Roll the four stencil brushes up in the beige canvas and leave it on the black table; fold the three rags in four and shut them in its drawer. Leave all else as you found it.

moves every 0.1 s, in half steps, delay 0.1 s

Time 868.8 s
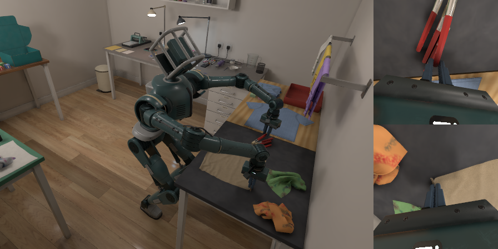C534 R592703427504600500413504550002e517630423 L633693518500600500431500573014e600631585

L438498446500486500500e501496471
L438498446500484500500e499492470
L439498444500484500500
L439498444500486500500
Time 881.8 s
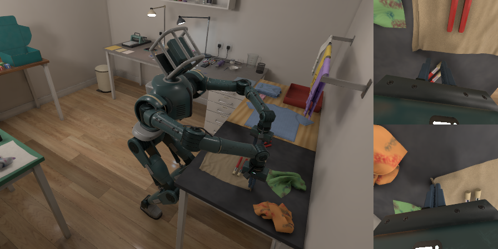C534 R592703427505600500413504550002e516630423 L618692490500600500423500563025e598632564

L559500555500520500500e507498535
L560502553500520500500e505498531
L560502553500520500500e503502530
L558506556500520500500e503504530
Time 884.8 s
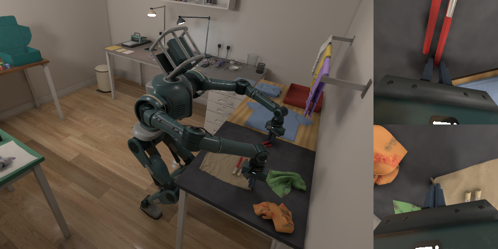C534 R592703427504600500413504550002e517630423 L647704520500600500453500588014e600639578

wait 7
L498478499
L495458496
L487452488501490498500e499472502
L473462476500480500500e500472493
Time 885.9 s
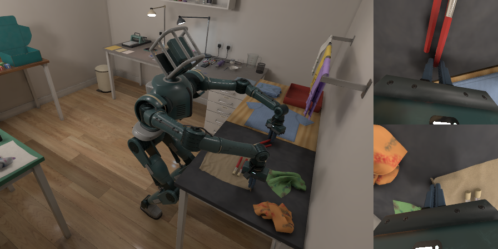C534 R592703427504600500413504550002e517629423 L646698519500600500452500588014e600635578

L460474456500474500500
L452484443502470501500
L447488437500470500500
L445494436500474500500
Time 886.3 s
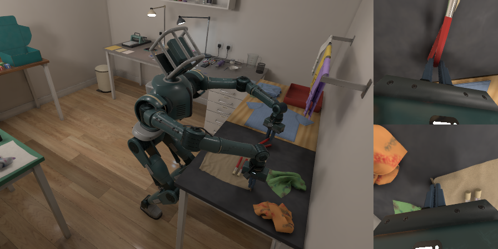C534 R592703427504600500413504550002e517630423 L636693507500600500433500574014e600633573

L445496436500474500500
L445498436500474500500e493490455
L444500438499482502500
L443502439499488502500
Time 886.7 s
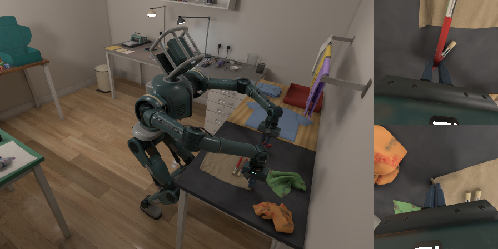C534 R592703427505600500413504550002e517630423 L624692493500600500421500561014e598631563

L442506441500490500500
L443508439500490500500
L444510440500490500500
L448516443500490500500e481506447
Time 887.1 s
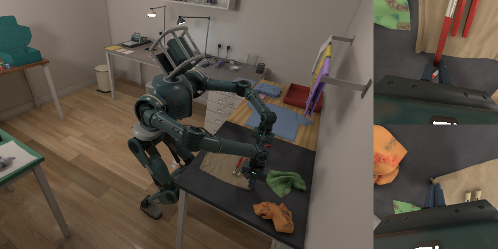C534 R592703427504600500413504550002e517630423 L613694481500600501417500556014e595633552

L459530451500492500500e481510454
L474542464497494500500
L488542482
L496534495
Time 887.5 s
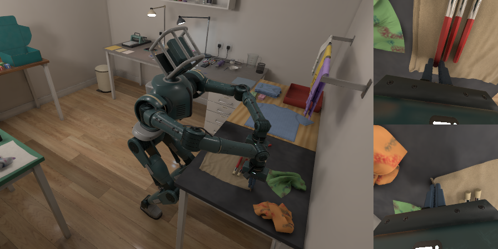C534 R592703427504600500413504550002e517630423 L605702472500600500414500551014e592636545

L500520500500500500500
hold
hold
hold
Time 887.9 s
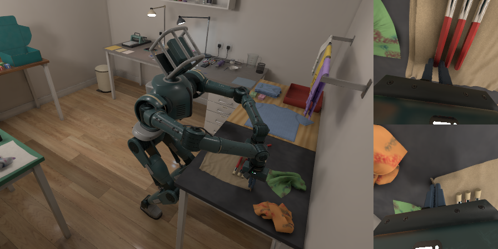C534 R592703427505600500413504550002e517630423 L605704472500600500414500551014e592638545

hold
L501500498503500500510
L501500498503500500505
L500500497
L500498500
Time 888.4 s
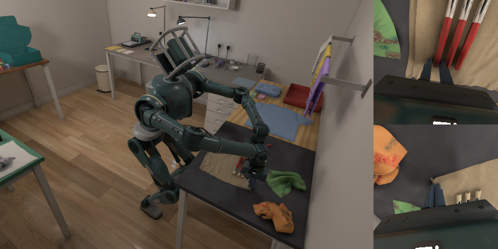C534 R592703427504600500413504550002e517630423 L605704471500600501414500551019e592638544

L500492500
L502486501
L504476505
L504468508500500500503
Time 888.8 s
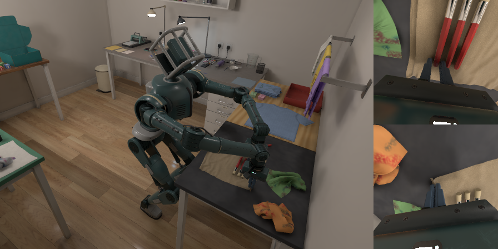C534 R592703427504600500413504550002e517630423 L605701472500600501414500551019e592636545

L502478504
hold
L500500500
hold
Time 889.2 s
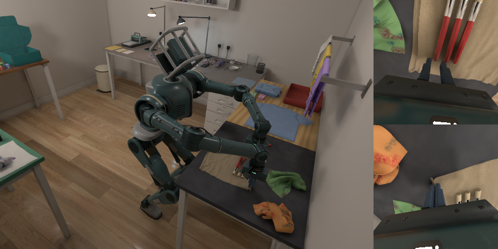C534 R592703427504600500413504550002e517630423 L605698472500600501414500551022e592635545

hold
hold
L517492514498502499503
L532484531497506500500
L546480545499512502500e516484539
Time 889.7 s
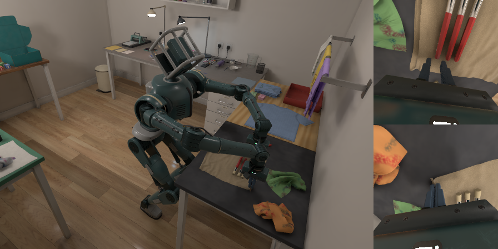C534 R592703427505600500413504550002e517630423 L609696476500600500415500553025e594634549

L554478551500514500500
L558480556500514500500
L560486558500516500500
L560492558500522500500
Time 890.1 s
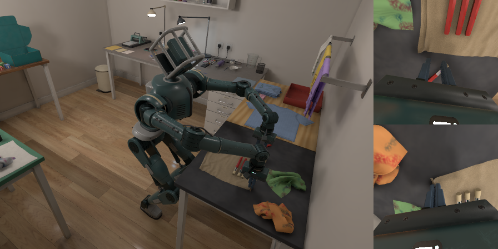C534 R592703427505600500413504550002e517630423 L621692488500600500422500562025e597632559

L561498556500526500500
L559502555500530500500e506500536
L559506552500532500500e505500528
L557508551500532500500
